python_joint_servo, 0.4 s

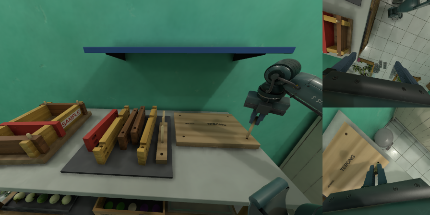R joints 124 99 -97 112 -100 112 69, 317 -535 974, 13 -22 -97, -87 -49 -1, 9. L joints 156 55 -129 76 -61 116 -95, 400 422 1156, 0 -1 -100, -94 34 0, 110. Torso joints 283. Base. Camera 113 -36 1239, 81 -34 -47, -39 -92 0
right.servo_j([2.169, 1.733, -1.697, 1.959, -1.739, 1.949, 1.209])
right.gripper.move(0.009)
left.servo_j([2.719, 0.968, -2.255, 1.333, -1.070, 2.019, -1.650])
left.gripper.move(0.110)
torso.move(0.283)
base.move(0.000, 0.000, 0.000)

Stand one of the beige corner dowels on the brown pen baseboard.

right.servo_j([2.145, 1.750, -1.714, 1.969, -1.760, 1.914, 1.205])
right.gripper.move(0.000)
